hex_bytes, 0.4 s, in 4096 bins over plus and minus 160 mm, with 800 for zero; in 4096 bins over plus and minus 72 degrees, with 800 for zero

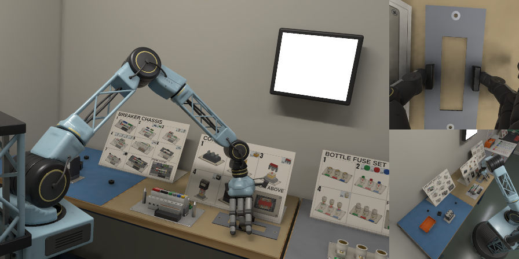R 272 653 1347, 27 96 -11, -34 -1 -94, 86, tips 0 -58 175, 30 111 168, 0 52 178, -30 107 171. Base. Camera 680, 2 23 97, 99 -11 0

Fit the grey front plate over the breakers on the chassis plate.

7EC8205C280080080087E8007C981780078A84E800839832800800800800800800
